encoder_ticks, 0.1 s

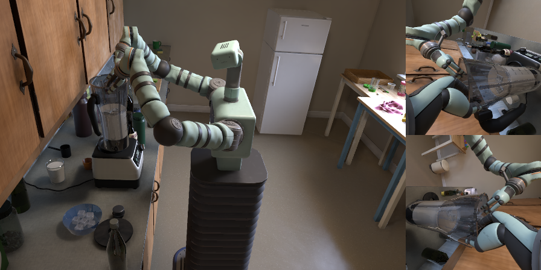R joints 97 35 -33 74 122 -102 -18, 513 -7 563, 56 12 -82, -20 98 0, 0, tips 14 37 103, 17 47 104, 2 48 105. L joints 100 66 -50 96 125 -88 -4, 486 132 562, 56 11 -82, -19 98 0, 0, tips 13 -34 104, 18 -43 105, 2 -45 105. Torso joints 412. Base. Camera 209 1258 1036, -7 -86 -50, -100 4 7
3153,2442,1674,2895,3435,892,1845,0,14,37,103,17,47,104,2,48,105,3186,2794,1483,3139,3475,1042,2002,0,13,-34,104,18,-43,105,2,-45,105,412,0,0,2048

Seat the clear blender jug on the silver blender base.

3159,2441,1671,2895,3434,891,1852,0,15,68,83,16,25,92,4,33,97,3188,2801,1485,3142,3479,1039,2004,0,19,-71,80,15,-18,90,4,-31,97,413,-1,-33,2049
